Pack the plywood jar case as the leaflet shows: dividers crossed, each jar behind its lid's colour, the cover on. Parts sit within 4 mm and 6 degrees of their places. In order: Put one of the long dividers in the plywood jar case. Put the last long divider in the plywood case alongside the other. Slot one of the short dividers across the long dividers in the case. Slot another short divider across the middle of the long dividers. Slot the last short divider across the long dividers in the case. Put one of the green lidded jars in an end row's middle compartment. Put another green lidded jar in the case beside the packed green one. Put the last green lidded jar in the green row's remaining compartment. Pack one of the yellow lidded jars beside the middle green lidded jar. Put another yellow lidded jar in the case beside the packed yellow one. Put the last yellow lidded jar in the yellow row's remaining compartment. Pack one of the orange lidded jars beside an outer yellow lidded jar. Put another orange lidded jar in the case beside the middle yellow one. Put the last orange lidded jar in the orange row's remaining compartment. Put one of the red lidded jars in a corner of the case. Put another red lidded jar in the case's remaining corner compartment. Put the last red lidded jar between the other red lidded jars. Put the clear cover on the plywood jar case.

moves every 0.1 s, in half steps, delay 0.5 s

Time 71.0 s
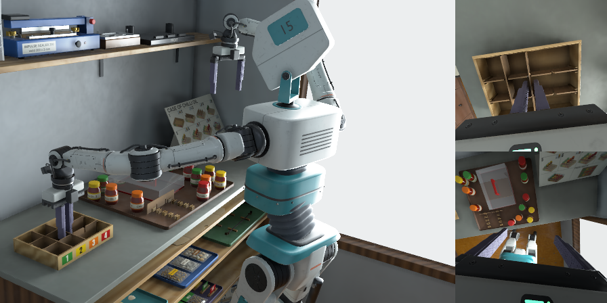C519 R506604725500600500573500569128e579553721 L386702592500600500547500589016e452622559

L543450548500528498500
L551476558498536498500
L552492562500538500500
L554500563500536500500
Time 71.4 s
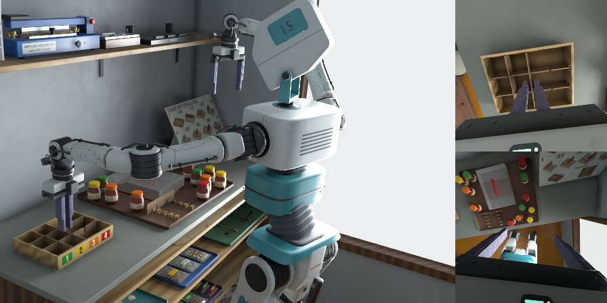C519 R506604725500600500573500569128e579553721 L386692592500600500547500588016e453620558

L554502563500536498500
L554502563500536498500
L552500562500536498500
L552500562500536498500
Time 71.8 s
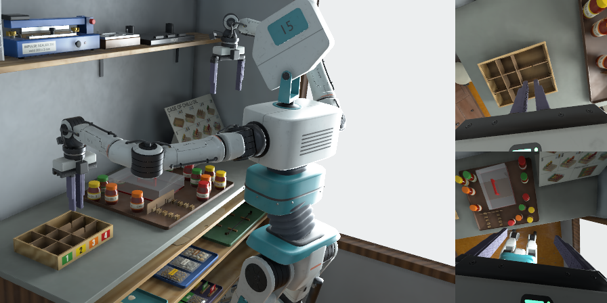C519 R506604725500600500573500569128e579553721 L394680602500600500563500577016e454618557

L554500563500538498500
L554500563500536498500
L552500562500536498500
L552500562502536500500e484506529
